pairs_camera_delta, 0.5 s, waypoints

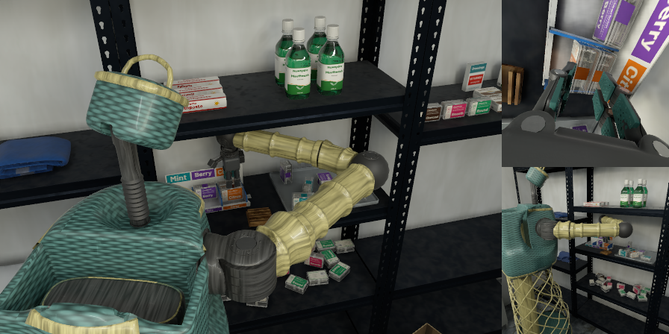R -71 44 1755, 1 66 75, -23 -73 64, 38. Base. Camera 1046, -3 -85 -52

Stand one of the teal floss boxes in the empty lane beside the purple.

position x=+124 y=-7 z=-5 rotation rx=-2.1 ry=+4.1 rz=-3.0 grip=+8 | base forward=+0 left=+0 turn_left=+0.0
